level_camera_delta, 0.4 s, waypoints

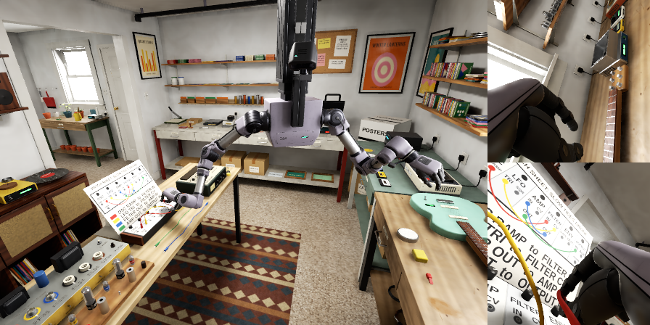R -511 756 1251, -55 69 46, -59 -72 38, 0, tips 12 38 124, 21 55 126, 5 45 64, -12 43 57, -28 40 52. L 806 508 901, 51 86 -6, -34 27 90, 7, tips 15 -31 124, 22 -62 126, 5 -44 74, -11 -40 66, -27 -38 60. Base. Camera 1678, -1 38 92, 100 3 0

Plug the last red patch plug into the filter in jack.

R517500439500491500501t503509497i499492497m500500500r500500500l500500500 L500500500500500500499t500500500i500501499m500500500r500500500l500500499 B496492458
